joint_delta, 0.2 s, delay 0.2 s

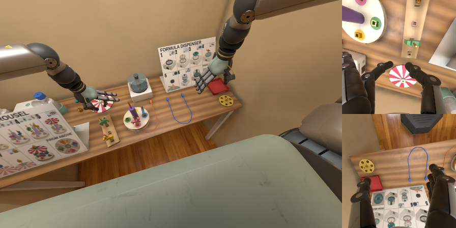R joints -29 137 26 120 -58 27 61, 459 -322 267, 0 0 -100, 0 100 0, 126, tips 0 -75 145, 23 74 147, 0 74 147, -23 74 147. L joints 109 41 -124 93 -64 16 67, 574 261 147, 2 -8 -100, -26 96 -9, 26, tips 0 23 145, 23 -101 131, 0 -21 147, -23 -101 131. Torso joints 718. Base. Camera 121 -19 669, 50 -14 -86, -27 -96 0

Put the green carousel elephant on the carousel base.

R499500500498500500499500 L499574495590503455503499t500500500i500498498m500500500r500497498 B500500500
